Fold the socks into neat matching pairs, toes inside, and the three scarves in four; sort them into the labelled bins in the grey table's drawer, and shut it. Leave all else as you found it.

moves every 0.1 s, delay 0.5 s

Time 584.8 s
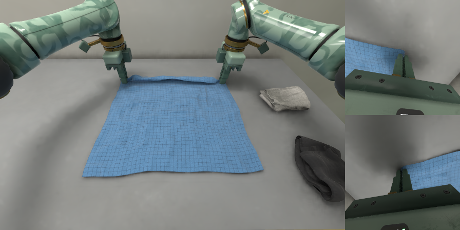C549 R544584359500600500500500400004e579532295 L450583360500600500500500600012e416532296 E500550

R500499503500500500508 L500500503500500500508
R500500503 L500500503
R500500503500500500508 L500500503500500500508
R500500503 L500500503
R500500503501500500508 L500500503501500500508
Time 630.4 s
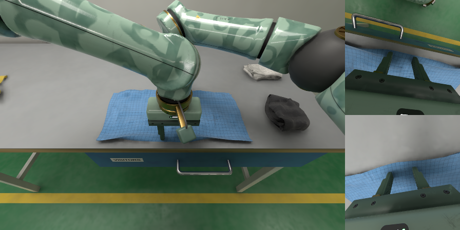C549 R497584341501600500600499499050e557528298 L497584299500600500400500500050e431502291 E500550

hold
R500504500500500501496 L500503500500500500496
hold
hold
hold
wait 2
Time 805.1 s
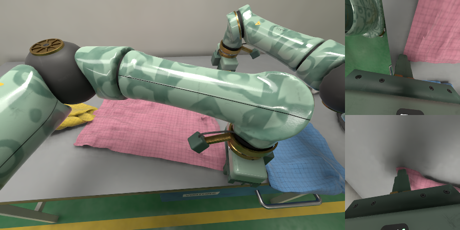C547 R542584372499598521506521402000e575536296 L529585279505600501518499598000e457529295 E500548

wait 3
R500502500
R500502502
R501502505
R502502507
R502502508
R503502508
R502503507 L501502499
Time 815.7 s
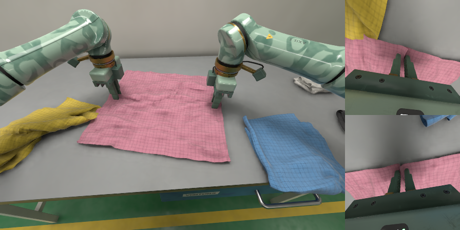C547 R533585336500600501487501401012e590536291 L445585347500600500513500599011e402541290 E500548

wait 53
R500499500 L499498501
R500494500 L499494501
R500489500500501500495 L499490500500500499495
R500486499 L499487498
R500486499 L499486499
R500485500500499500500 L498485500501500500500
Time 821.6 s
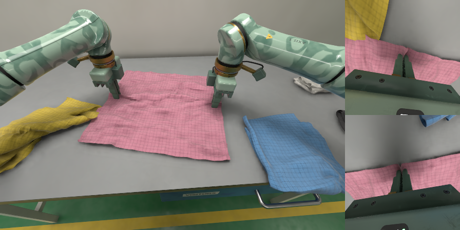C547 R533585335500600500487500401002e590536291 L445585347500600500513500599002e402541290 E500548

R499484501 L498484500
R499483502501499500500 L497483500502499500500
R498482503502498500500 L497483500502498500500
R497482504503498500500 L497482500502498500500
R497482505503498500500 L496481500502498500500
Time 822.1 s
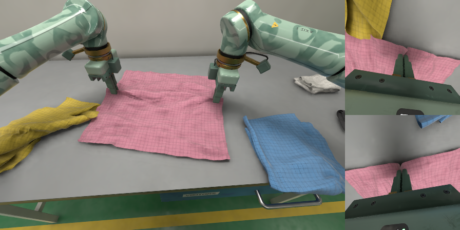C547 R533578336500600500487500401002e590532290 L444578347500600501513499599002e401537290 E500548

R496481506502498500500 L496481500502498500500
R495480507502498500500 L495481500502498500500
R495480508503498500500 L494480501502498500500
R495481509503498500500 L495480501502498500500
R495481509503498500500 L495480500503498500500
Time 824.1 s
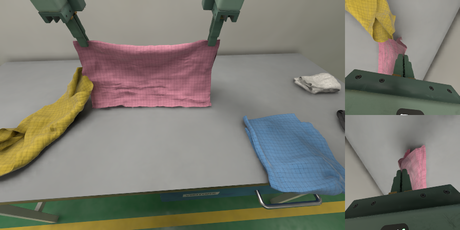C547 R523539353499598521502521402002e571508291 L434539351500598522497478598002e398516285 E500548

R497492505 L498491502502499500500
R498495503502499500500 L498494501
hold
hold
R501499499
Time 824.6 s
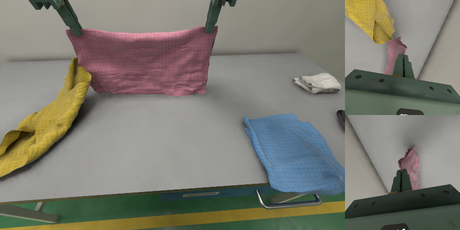C547 R521533358498597526505526404002e565505291 L432532353499596527495473596002e399513284 E500548

hold
hold
hold
hold
hold
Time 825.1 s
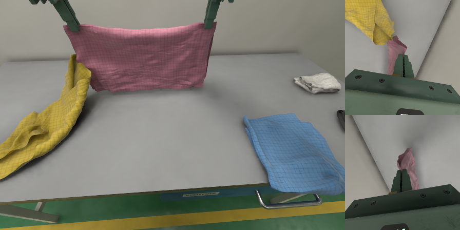C547 R521532359498596527506527404002e565505291 L432531354499596527494473596002e399513284 E500548

hold
R504499500 L506499499501499500500
R509499501501500500500 L511500500502499500500
R512499501502500500500 L513500500502500501500
R512499500502500500500 L512500500502500501500
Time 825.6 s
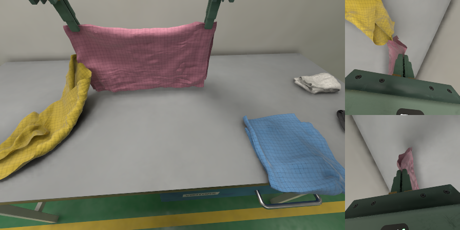C547 R521531359498596527506527404002e565505291 L432531353499596527494473596002e399513284 E500548

R509500500 L509500500
R506501499501500500500 L507501498501500500500
R505502496 L505503495
R505504491 L503505491
R503507487 L503507487
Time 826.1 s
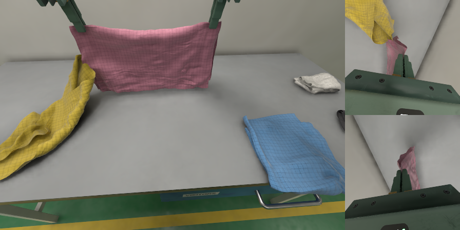C547 R525531360498596529506529405002e569505290 L436532354498595530494470595002e401513285 E500548

R503509484 L503508485
R503510483 L503509484
R502510483 L503510484
R502510484 L502511484
R502510485 L501510485
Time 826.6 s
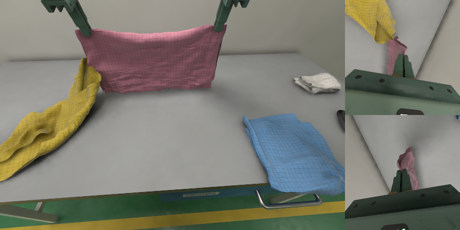C547 R528534357498595530506530405002e576507289 L439534351497595531494469595002e398514284 E500548

R502510485 L502510485
R502510485 L502511484
R502510484499500499500 L502511484
R502511484 L501511484
R501512484499500500500 L501511484499500500500
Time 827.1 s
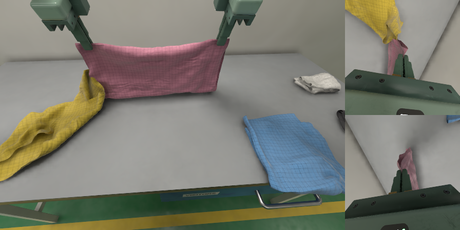C547 R529540348498595530506530405002e585511288 L441540342498595531494469595002e392516281 E500548

R502512484 L502512484
R502512484499500500500 L502512484
R502513484 L502512485499500499500
R501513484 L501513485
R502513485499500500500 L501513485499500500500
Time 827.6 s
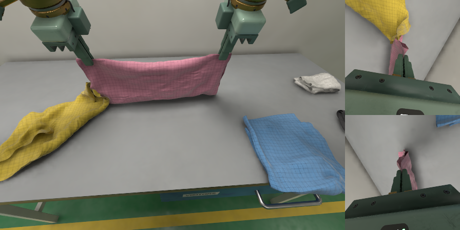C547 R530547340498596530506530405002e591515286 L442547334498595531494469595002e387519278 E500548

R502513485 L502513484e496508498
R502513485499500500500 L502513485499500500500
R501513485 L502513485499500500500
R502513485499500499500 L502513485498500500500
R502513485498500499500 L501513486
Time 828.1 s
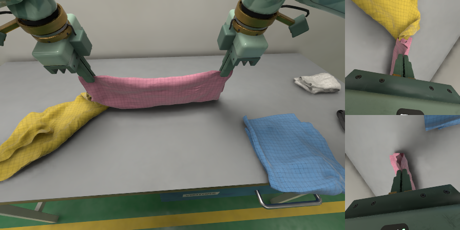C547 R531554331498596529506529404002e596519285 L443554326498596530494470595002e383522275 E500548

R501513486 L501513486
R501513486 L502513486499500500500
R502513486499500500500 L502513486
R502513487 L501513487499500500500
R502512487499500500500 L501513487499500500500
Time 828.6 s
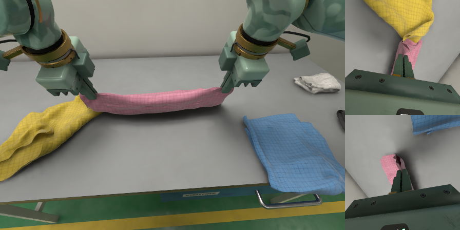C547 R532562323499596527506527404002e600524283 L443562318498596528494472596002e380526274 E500548

R502512488498500500500 L502512487498500500500
R502512488 L502511488
R501512488498500500500 L502512489498500500500
R501511489 L502512489
R502511490498500500500 L501511489499500500500
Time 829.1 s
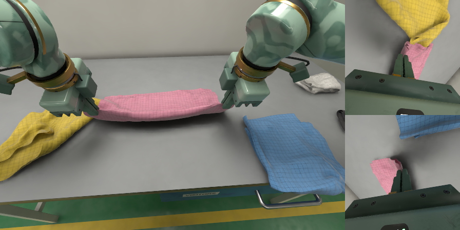C547 R533569316499597525506525403002e603528282 L444570311498597526494474596002e378529272 E500548

R502511490 L501510490499500499500
R501510490499500499500 L501509490498500499500
R501509490499500499500 L501509490
R501508491499500500500 L501508491
R501507492 L501507492499500500500
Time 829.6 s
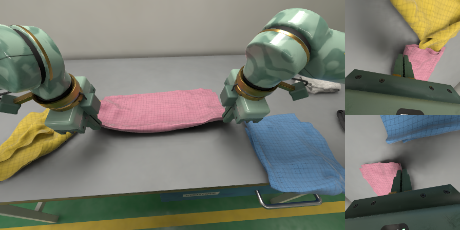C547 R534576310498598522506522403002e605532281 L445576305498597523494477597002e378531272 E500548

R500506492 L501507492
R500506493 L500506493
R500503496 L500503496
hold
hold
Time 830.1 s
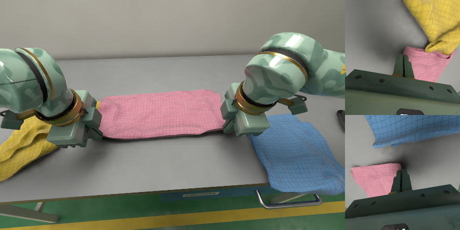C547 R535581306499598521506521402002e607535280 L446582300499598521494479598002e377534271 E500548

R500499497500500500511 L500499498500500500511
R500499496500500500515 L500499496500500500515
R501499496 L500499495
R501499495500500500507 L500499495501500500507
R500499495 L500499495
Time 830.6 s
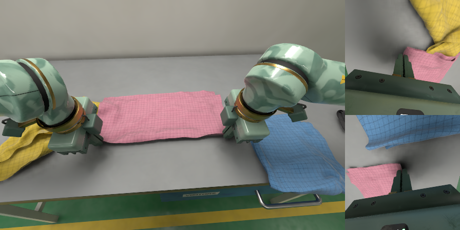C547 R535583304499598520506520402002e607536280 L446583298499598521494479598002e376535271 E500548

R500499496 L500499495
R500500497
hold
R500499497 L501499497
R500499494 L501499494
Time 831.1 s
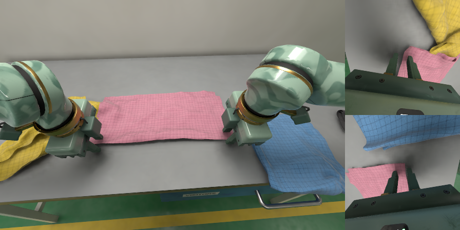C547 R535583302499598520506520402024e607536279 L446583296499598522494478597024e376534270 E500548

R501499492 L500500492
R501500492 L500500492
R500500493 L501499493
R500499493 L501498493
R501494495 L500495495
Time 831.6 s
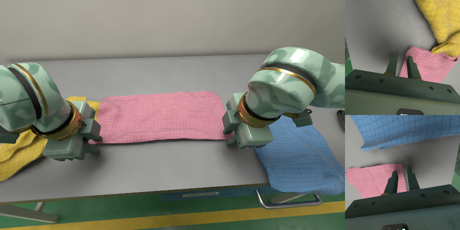C547 R535583300499598520506520402024e608536279 L446583294499598522494478597024e376534270 E500548

R501489497 L500490497
R500485497 L500485497
R500481497 L500481497
R500477497 L500477497
R500477497 L501477497
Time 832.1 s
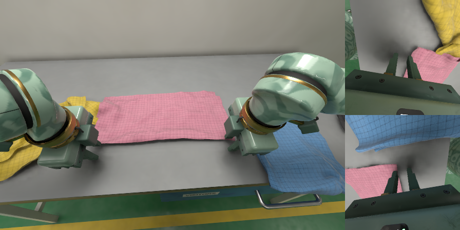C547 R535582296499598520506521402024e608536279 L446582291499598522494478597024e376533269 E500548

R500486498 L501486498
R500496499 L500495499
hold
hold
R502494505499500500500 L498494505499497500500
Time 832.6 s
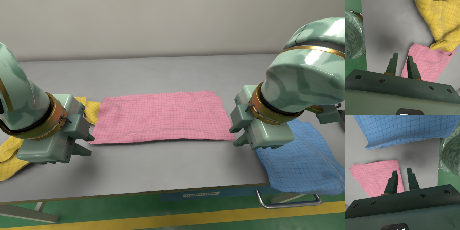C547 R535572295499598521506521402024e608530279 L447572289499598522494478597024e376525269 E500548

R503488511498500500506 L497489511498495500507
R504484516498500500500 L496485515497494499500
R505482518498500500505 L495483518497493499504
R506480520498500500500 L494481520497491499500
R507479521497500500504 L494479521497491499505
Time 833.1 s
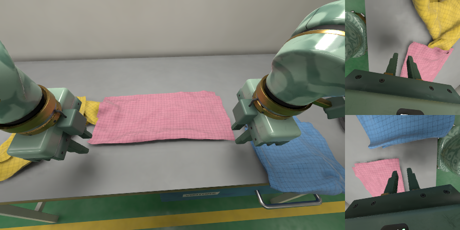C547 R536570296499598520506520402024e608529279 L446570290499598521492479597024e376524268 E500548

R507479521497499500500 L495479520497491499500
R506479521498499500504 L495479520497491498504
R506480520498500500500 L494480520498492498500
R506482519498500499503 L495482518498492499500
R505484516498500499500 L496484515498493500500
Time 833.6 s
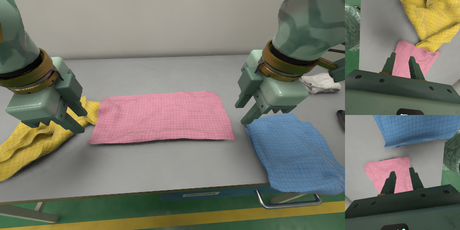C547 R539560307499599514506514401039e607523278 L443560301498599514477485596040e378519269 E500548

R504487512 L497487512498495499500
R502492507500500500500 L498492507499497499500
L499497502500499500503
hold
hold
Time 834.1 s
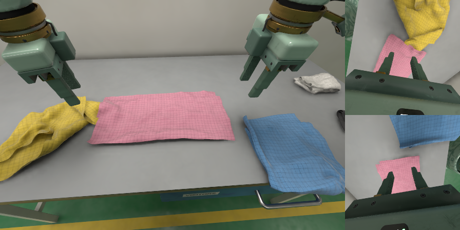C547 R542550317500600509507509401046e604516279 L441550311499600509462491592044e381513271 E500548

hold
hold
B500502500
B500509501
B500519502
B500529503
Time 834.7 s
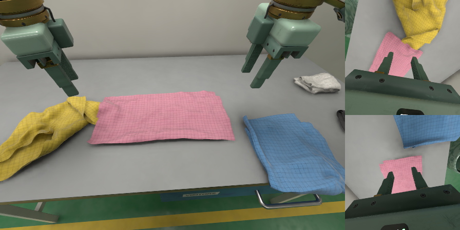C547 R542548319500600509507509401046e603515279 L440548313499600508460493591047e382512271 E500548

B499538504
B499546504
B499552505
B499558506
B499562506
B499564506
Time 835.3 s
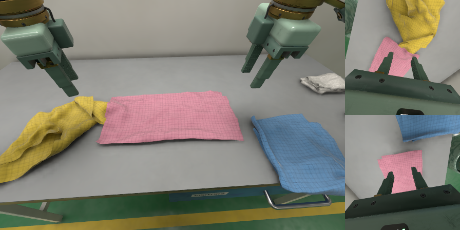C547 R542548319500600509507509401046e600515279 L440548313499600508460493591047e379512271 E500548

B499565506
B499565507
B499563507
B499558506
B500553505
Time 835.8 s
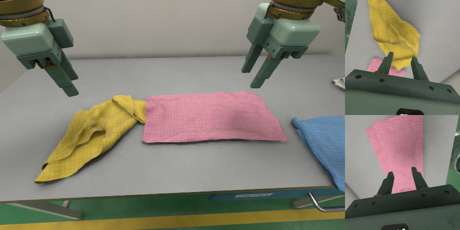C547 R542548319500600509507509401046e599515279 L440548313499600508460493591047e378512271 E500548

B500547504
B499539504
B499530503
B500521502
B500511501
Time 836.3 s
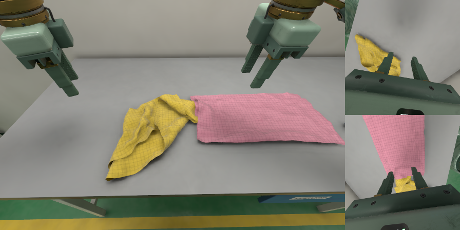C547 R542548319500600509507509401046e600515279 L440548313499600508460493591047e379512271 E500548

hold
hold
hold
hold
hold
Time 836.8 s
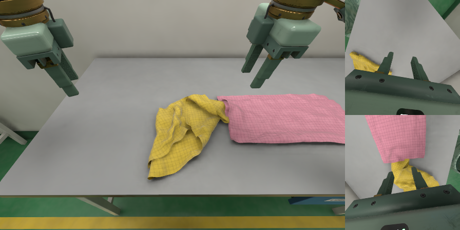C547 R542548319500600509506509401046e603515279 L440548313499600508460493591047e382512271 E500548

hold
R502501499500500501500 L505500495500497500500
R504503499499500502500 L511500492499494500500
R506504499499501503500 L515500490499493500500
R506504499499501503500 L516501488499492499500
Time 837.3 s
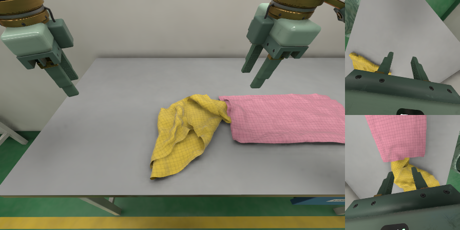C547 R542548319500600509507509401046e603515279 L440548313499600508460493591047e382512271 E500548

R506505499499501503500 L517502487499491499500
R506507499499501503500 L518503486499490499500
R507509500499501504500 L520504486499489499500
R507509500499501504500 L521505485499489500500
R507510499498501504500 L522506485499489500500
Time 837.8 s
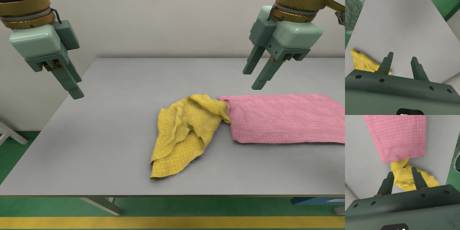C547 R544549319496600507505508400046e605517278 L445548310498600506452494588047e384509272 E500548

R507510500498501505500 L522507485499488499500
R507512500499501505500 L522508485499487498500
R506513500499501505500 L523508484498487499500
R506513500498501505500 L523509484498487499500
R507514500498501504500 L523510485499488499500
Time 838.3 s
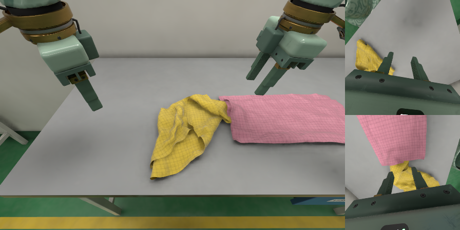C547 R548554319490599505503506400046e610523275 L456551302498600505435495576047e391504275 E500548

R506514500499501504500 L523510485499488499500
R505514500499501505500 L523510486499487499497
R505515500499501504500 L522510486499488499500
R504515500499500502500 L521511487499489499500
R504515500 L519512488499490499500
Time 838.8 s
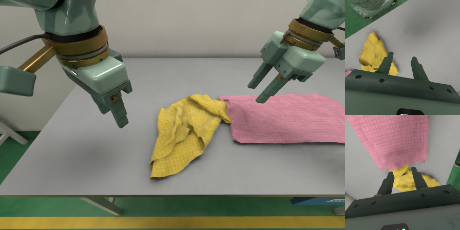C547 R551561320480598502501502400046e615530272 L468556294499600502418498558047e400500279 E500548

R504516501 L518513488500491499500
R504517501 L518514489500492499500
R504516501 L517514490500493500500
R503515501 L515514492500493500500
R502514501 L513513493500493499500e514506507
